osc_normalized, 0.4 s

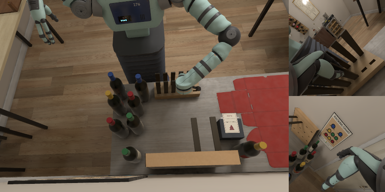R 329 -237 687, 0 0 -100, 100 0 0, 81, tips 13 -10 103, 18 89 104, 3 90 105. L 317 242 169, 0 0 -100, 100 0 0, 5, tips 13 -29 105, 17 -46 106, 3 -46 106. Base. Camera 797 129 1140, -39 -10 -91, 2 99 -12

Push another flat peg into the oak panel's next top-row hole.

[0.000, 0.000, 0.000, 0.000, 0.000, 0.000, -1.00, 0.000, 0.000, 0.000, 0.000, 0.000, 0.000, 0.000, 0.000, 0.000, 0.006, -0.002, 0.148, 0.000, 0.000, 0.000, 1.00, 0.000, -0.007, -0.004, 0.001, 0.007, -0.006, 0.000, 0.000, 0.000, 0.000, 0.000, 0.000]
